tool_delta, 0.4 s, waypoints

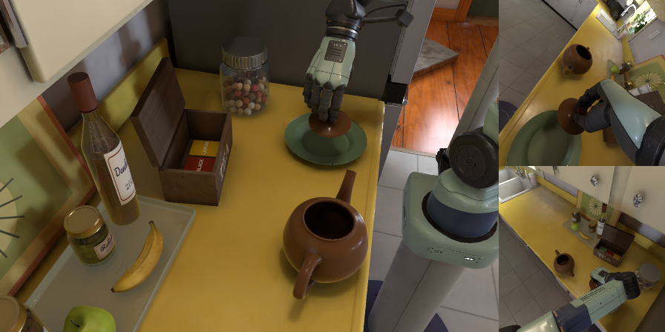R 161 474 648, 0 100 0, -37 0 -93, 11, tips 15 33 124, 21 59 126, 4 59 126, -12 51 122, -28 54 110. Camera 1527, 0 69 72, 100 1 0

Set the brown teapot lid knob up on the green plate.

R485433558501500504489t503517495i499488496m500495498r500500500l500500500
